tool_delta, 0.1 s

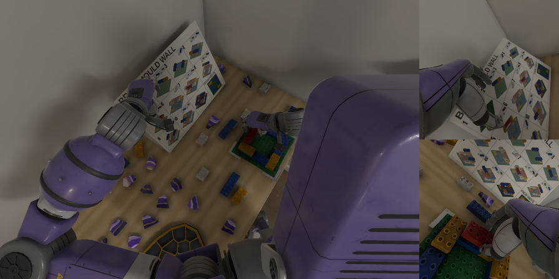R 152 702 298, 4 100 5, -84 0 55, 25, tips 15 26 124, 24 67 125, 7 67 125, -10 42 56. L -172 490 302, -3 97 26, 9 26 -96, 71, tips 15 -4 124, 24 -90 125, 6 -90 126, -10 -40 66. Base. Camera 769, -2 94 35, 100 2 0

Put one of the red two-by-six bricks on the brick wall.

R502500501500500500485t505536486i498484494m498482492r500501499 L500500500500500500501t500500500i500500500m500499500r500500500 B500500500
